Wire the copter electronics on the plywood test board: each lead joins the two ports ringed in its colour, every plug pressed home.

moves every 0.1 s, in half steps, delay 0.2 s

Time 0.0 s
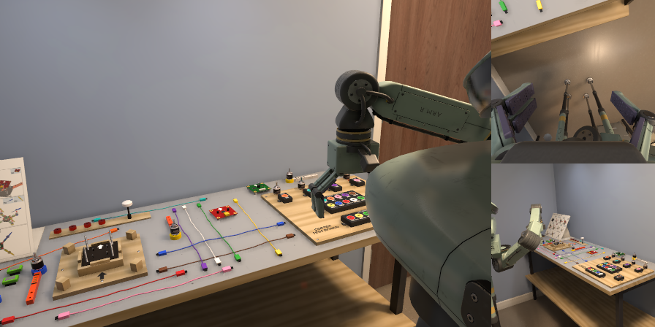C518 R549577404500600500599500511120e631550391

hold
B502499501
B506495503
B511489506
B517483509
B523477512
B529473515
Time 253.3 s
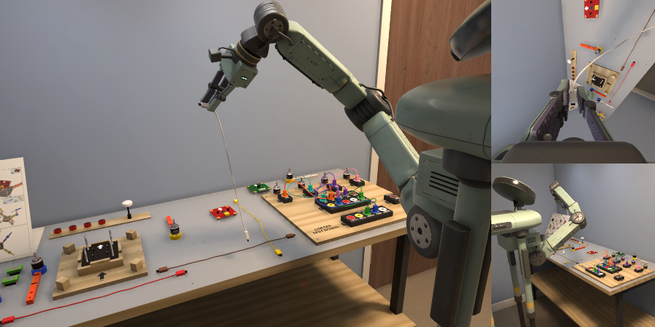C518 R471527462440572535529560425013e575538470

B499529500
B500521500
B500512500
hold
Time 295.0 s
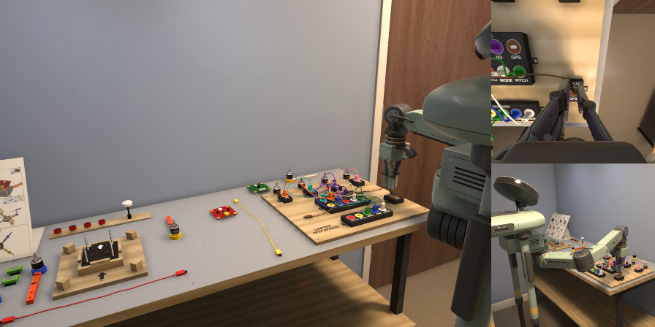C518 R624614526500600500593500537012e678573454

R503500495517500506500
R502500497509500504500
hold
R501500498502500501500
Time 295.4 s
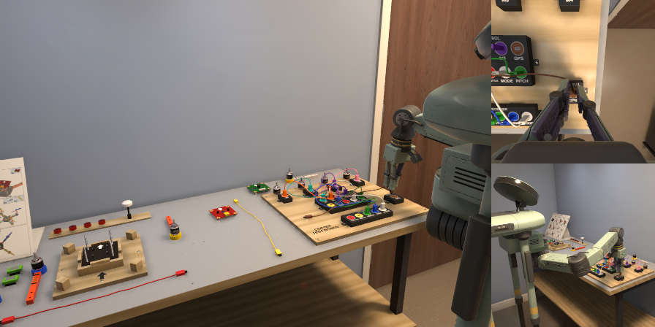C518 R625614525494599515593500537012e683576447

hold
R500500500
hold
hold
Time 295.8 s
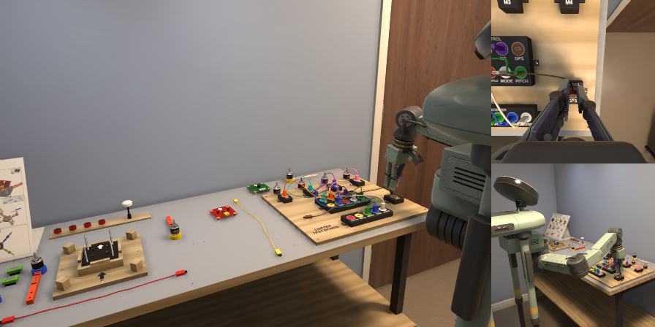C518 R625614525493599516593500537012e684576447

R504502491498500499500
R508504481497500498500
R505506484
R502508494
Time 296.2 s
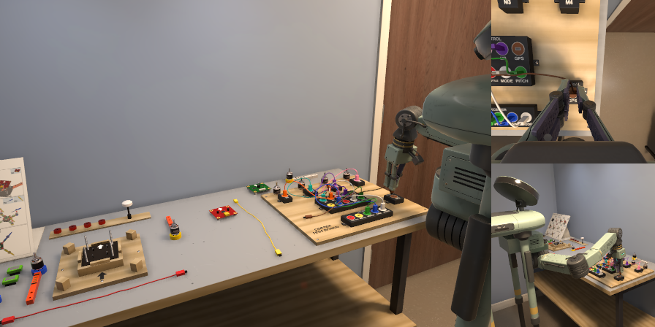C518 R625614524494599515593500537012e684576446

R499508502
R499510504
R499514504
R499520502
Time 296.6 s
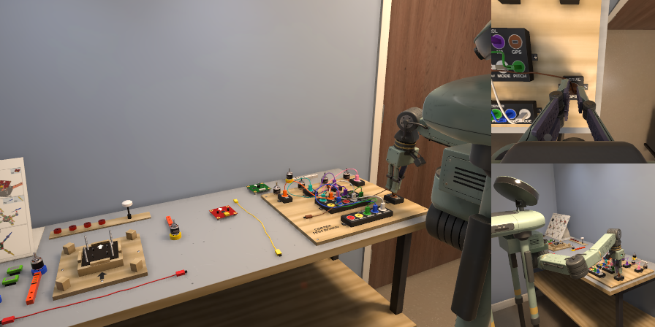C518 R626615522494599514593500537012e684576446

R499524502
R500528500
R501528503
R501522503
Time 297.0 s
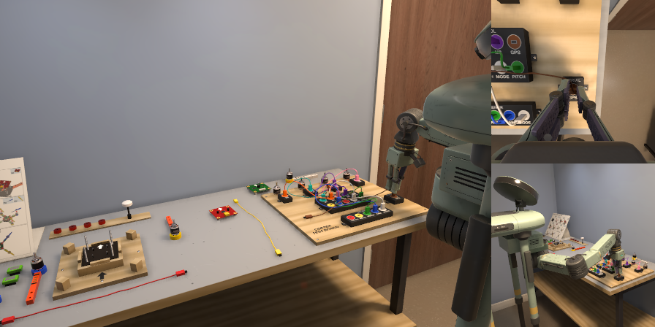C518 R626616522494599515593500537012e685577445

hold
hold
R499512502
R500504500
R500500500
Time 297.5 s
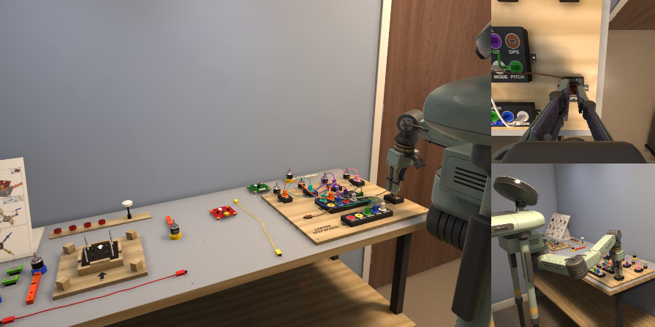C518 R626617522494599515593500537012e685577445

hold
R500498500
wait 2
R500498500500500500510
R500498500500500500507
hold
